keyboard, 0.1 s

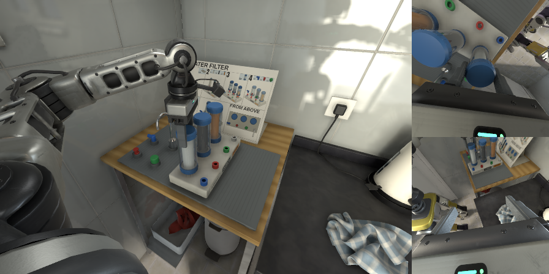R 371 135 51, -58 59 56, 65 -7 76, 110. L -54 284 405, 0 100 0, -18 0 -98, 56. Base. Head 41 35. Camera 1312, 0 58 82, 100 0 0

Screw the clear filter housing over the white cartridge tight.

L> e11 x5
